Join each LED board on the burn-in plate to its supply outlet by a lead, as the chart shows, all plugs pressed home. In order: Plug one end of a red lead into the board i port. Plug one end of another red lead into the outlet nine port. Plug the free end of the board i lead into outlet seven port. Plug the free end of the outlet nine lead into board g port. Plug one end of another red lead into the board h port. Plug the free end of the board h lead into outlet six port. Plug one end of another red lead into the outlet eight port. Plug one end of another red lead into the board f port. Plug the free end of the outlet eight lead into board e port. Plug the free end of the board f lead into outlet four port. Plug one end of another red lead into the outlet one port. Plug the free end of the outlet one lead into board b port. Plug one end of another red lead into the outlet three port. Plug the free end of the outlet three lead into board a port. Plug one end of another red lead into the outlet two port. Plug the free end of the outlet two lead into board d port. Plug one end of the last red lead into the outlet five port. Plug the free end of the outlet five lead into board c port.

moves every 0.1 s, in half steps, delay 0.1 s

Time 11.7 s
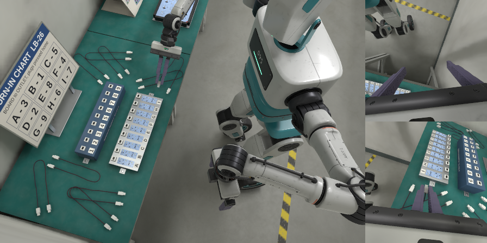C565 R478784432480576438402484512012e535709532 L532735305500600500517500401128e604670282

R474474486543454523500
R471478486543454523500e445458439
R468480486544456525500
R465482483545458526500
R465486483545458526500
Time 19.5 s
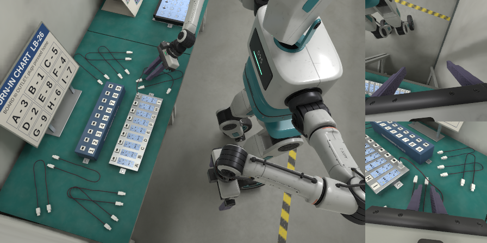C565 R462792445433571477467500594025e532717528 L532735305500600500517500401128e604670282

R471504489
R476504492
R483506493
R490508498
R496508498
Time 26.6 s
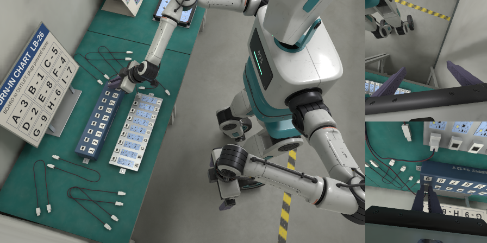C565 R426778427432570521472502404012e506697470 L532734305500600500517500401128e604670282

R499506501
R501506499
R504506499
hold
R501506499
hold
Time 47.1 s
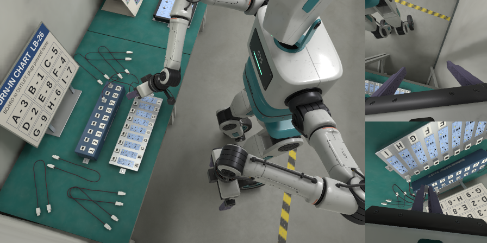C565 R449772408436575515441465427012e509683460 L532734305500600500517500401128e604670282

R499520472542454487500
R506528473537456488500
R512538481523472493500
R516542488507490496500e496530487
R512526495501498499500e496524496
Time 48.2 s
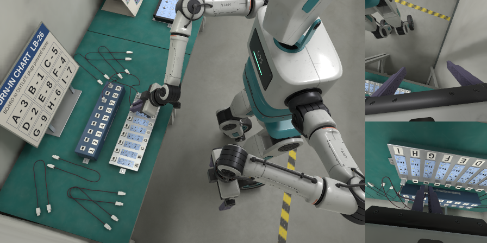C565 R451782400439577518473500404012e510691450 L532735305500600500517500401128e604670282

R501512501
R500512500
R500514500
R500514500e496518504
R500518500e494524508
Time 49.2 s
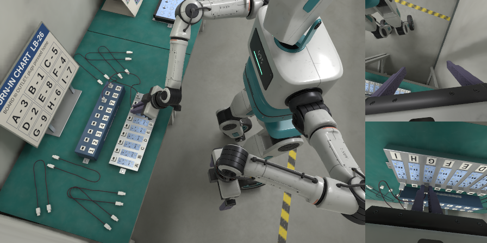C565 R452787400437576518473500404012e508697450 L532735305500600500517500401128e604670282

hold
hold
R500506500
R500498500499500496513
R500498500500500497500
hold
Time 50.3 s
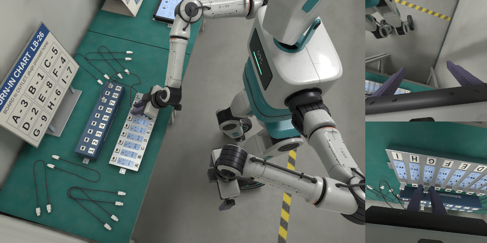C565 R453785399439577518473501404025e509695451 L532735305500600500517500401128e604670282

R556414484
R545400487
R527398492
R513414496
R504438499
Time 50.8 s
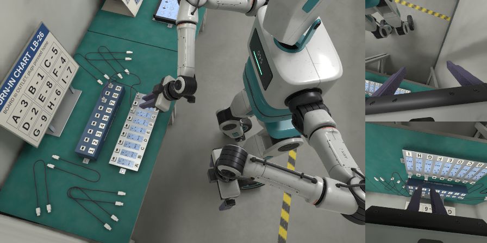C565 R465761396438577517473500404025e512679453 L532735305500600500517500401128e604670282

R500468500
hold
hold
hold
B500500499
B504500492
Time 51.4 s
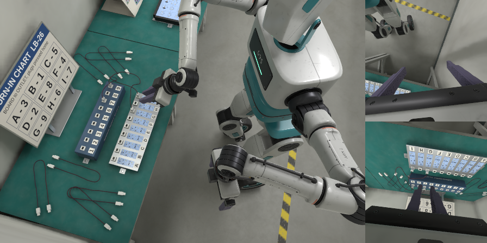C565 R466753396439577518473501404025e513675454 L532735305500600500517500401128e604670282

B511500479
R497502503 B519499464
L494502503 B526499452
B532498442
B535498434
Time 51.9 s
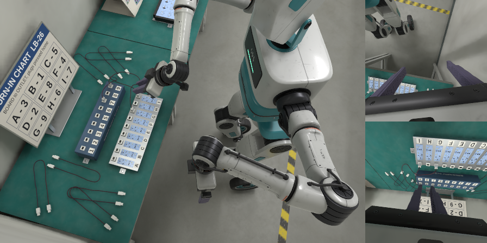C565 R459753406440577523465501406025e510675462 L518735310500600500509500400128e583670282

B537498430
R500500503 B537498430
B536498433
B533498438
B528498447
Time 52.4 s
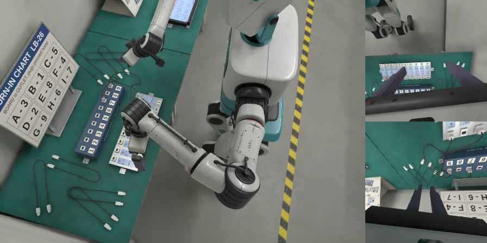C565 R441753448449577539440501420025e506675485 L470735339500600500480500402128e529670292

B522499459
R503498497 B515499472
R502498496 B507500487
R500498494 L502500496 B501500501
R502498496 B499500513
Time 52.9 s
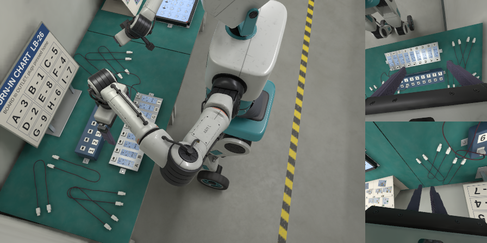C565 R437753469455577545430501429025e507675497 L451735358500600500467500406128e502670303

B499500523
L500500500 B500500533
R499500499 L501500499 B501500543
B501500551
B500500559
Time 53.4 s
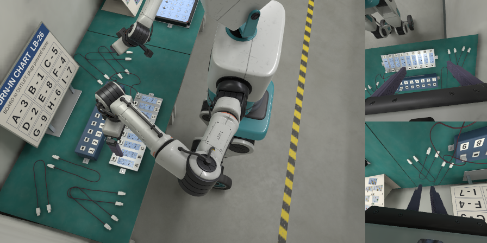C565 R433753458451577541436501423025e499675490 L456735348500600500475500403128e515670297

L501500499 B500500566
R500500497 B500500571
R500500497500498500500 B500500574
B500500576
B500500577
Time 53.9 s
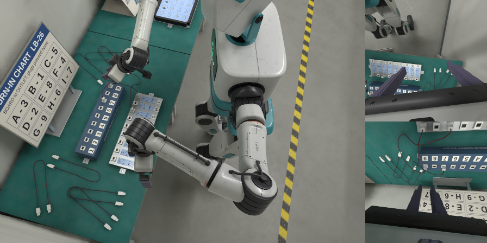C565 R427753418442577526460501408025e482675469 L480735319500600500502500400128e548671287

B500500576
B500500574
B500500570
B500500565
R499500501 B500500558
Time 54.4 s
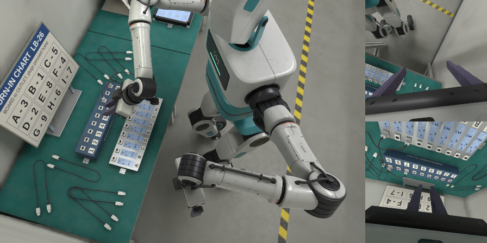C565 R432753378437577508488501401025e470675443 L511735298500600500531500405128e586671287

B500500550
B500500541
B500500532
R499500501 L499500501 B500500522
B500500511
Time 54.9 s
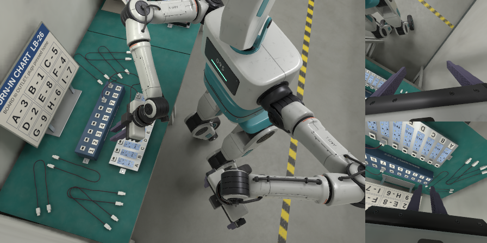C565 R440753355436577498505501400025e467675425 L532735290500600500547500412128e609671292

R500500503 L496500501
R500500503
hold
R500500500500502500500
hold
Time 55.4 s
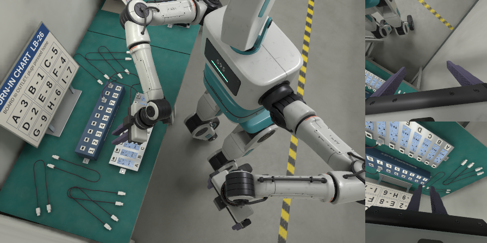C565 R442753352436577495508501400025e467675424 L535735290500600500549500413128e610670293

hold
R498500504
R493500525496502498500
R485502552492504494500
R477502580481508488500
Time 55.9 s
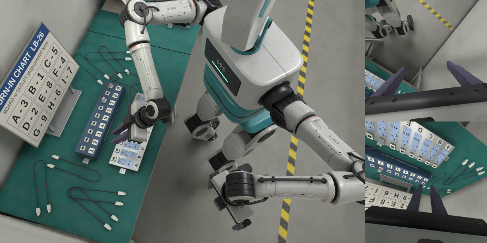C565 R442753354436577495506500400025e466675426 L535735289500600500549500413128e611670293

R472504598470514479500
R471504605465516473500
R469504606466518471500
R469502606468520470500
R469504606469520469500e518542669
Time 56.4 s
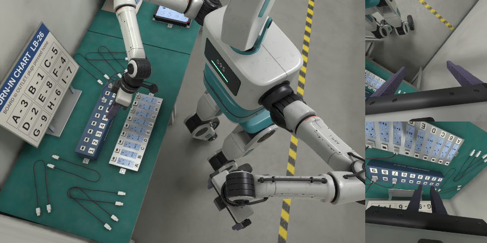C565 R434754380451585480491473404025e455677465 L535735290500600500549500413128e611670293

R470504608471522467500
R470504608472522463500
R469504606475520463500
R468504607476520462500
R469506606478522461500
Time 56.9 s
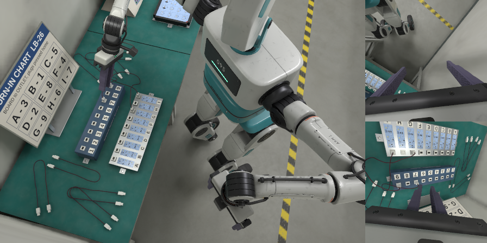C565 R426754410474589462462455419025e465692507 L535735290500600500549500413128e611670293

R469506606481522461500
R469504606482520459500
R469504606484520458500
R471514605485520457500
R475528598487518455500e491498490
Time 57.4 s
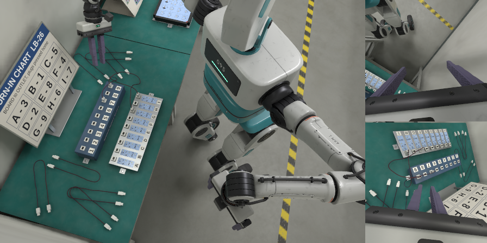C565 R417755440500585447430462439025e476702521 L535735290500600500549500413128e611670293

R481558574491518454500
R486584547492516456500
R496604520495514459500
R500606500498512464500
R503588492500508479500
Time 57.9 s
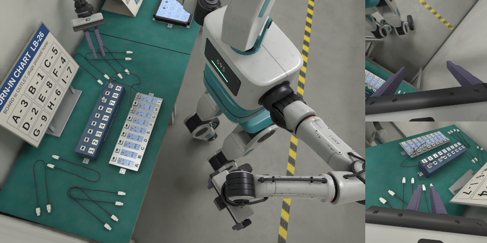C565 R413773457525574437412491454025e467704512 L535735290500600500549500413128e611670293

R502562493
R500532497500502500500
hold
hold
hold
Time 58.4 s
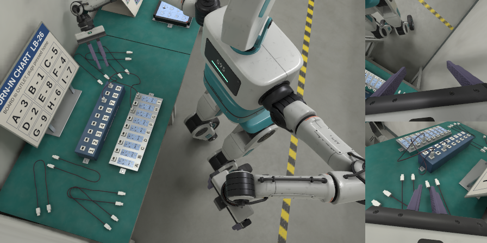C565 R413788455530570435410500457025e462711504 L535735290500600500549500413128e611670293

R504504483503502500503
R509508465
R510512464500502500500
R509518471
R505520485
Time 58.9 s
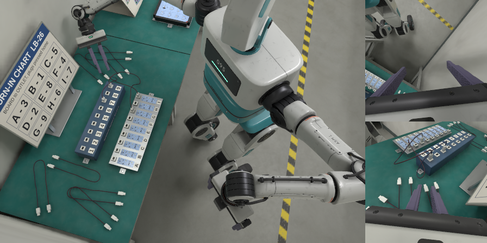C565 R415789450529571436409500459028e462710505 L535735290500600500549500413128e611670293

R500516494e495500491
R500512500
R500510500
hold
hold
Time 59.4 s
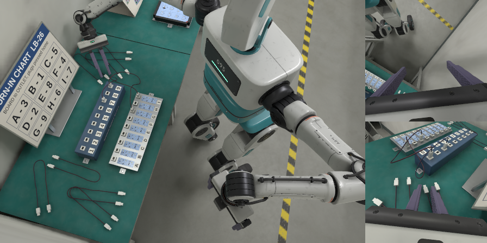C565 R415793448529571436409500459028e461711504 L535735290500600500549500413128e611670293

R500500500500500500472
hold
hold
hold
hold
hold
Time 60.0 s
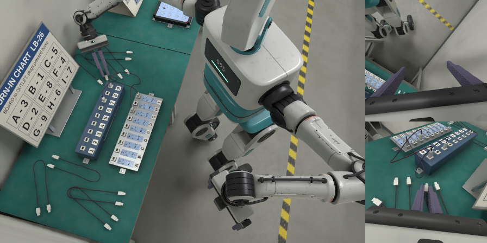C565 R415794448529571435409500459012e461711503 L535735290500600500549500413128e611670293

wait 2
R500470500501500501500
R500438500503500506500
R500418500509496525500
R500410500516490542500
R509406492521486551500
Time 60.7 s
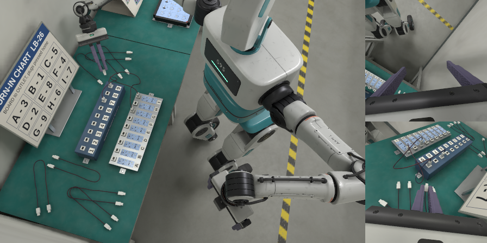C565 R415783448524575438410494458012e466705511 L535735290500600500549500413128e611670293

R519406480525482555500
R535422461531480555500
R551446443535480554500
R564472431538478552500
R570490426541478549500e456458457
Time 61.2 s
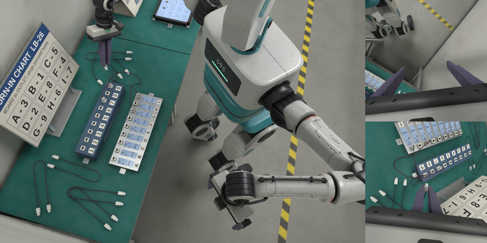C565 R425759438483592465433463435012e479702523 L535735290500600500549500413128e611670293

R568500426543480545500
R563502432542482538500
R560508438542484532500
R554518443541484528500
R552526447540486526500
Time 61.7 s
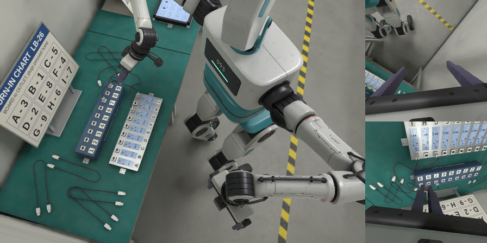C565 R442760419451587497460474412012e460686497 L535735290500600500549500413128e610670293

R549544456543488523500
R544568465547488522500
R538578476537490518500
R528570486517494509500
R514548495504496502500
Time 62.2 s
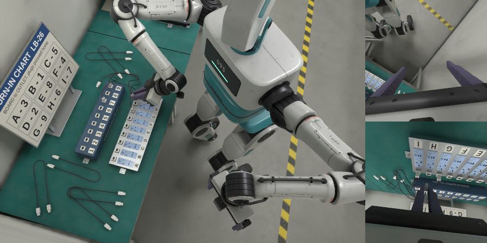C565 R454776409433571521472503404012e454687443 L535735289500600500549500413128e610670293

R507522499
R501506499499500499500
hold
hold
R496504498
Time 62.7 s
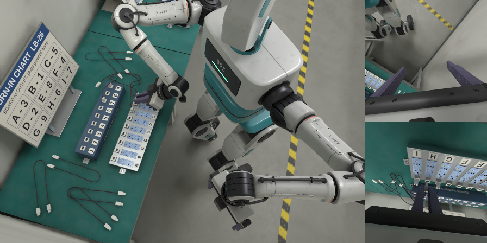C565 R455780409433571521473503404012e454692438 L535735290500600500549500413128e611670293

R493508498
R494510500
R499510501
R500510500
R501510499
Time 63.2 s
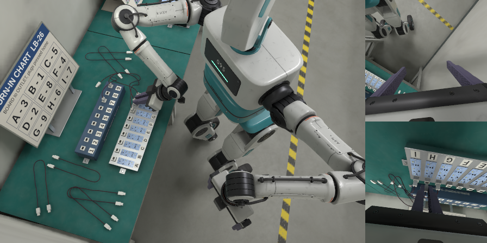C565 R454783409433571521473503404012e454694438 L535735290500600500549500413128e611670293

R501512499
R501516499
R500520500500500497500
R500522500
R501524501
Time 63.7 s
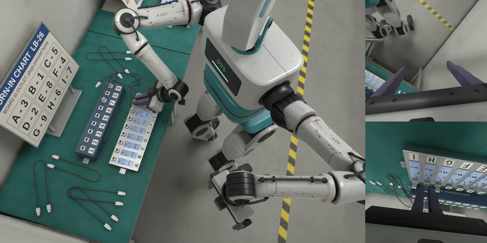C565 R454784409431569522472503404012e454695436 L536735290500600500549500413128e611670293

R501526501
hold
hold
R500506500
R500498500499500496513
R500496500
